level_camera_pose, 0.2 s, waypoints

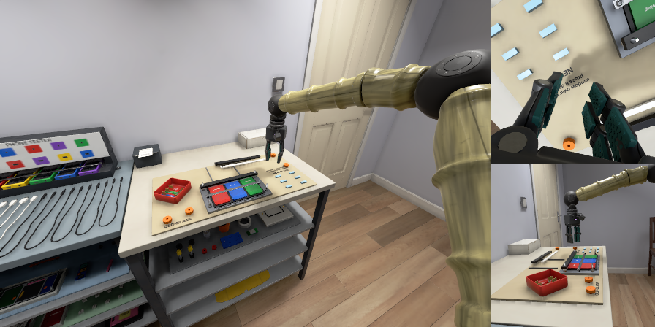R 132 387 742, 0 100 0, -93 0 36, 40. Camera 475, 0 50 87, 100 0 0
R533597436500600500407500536040

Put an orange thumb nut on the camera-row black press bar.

R544598442500600500401500511040
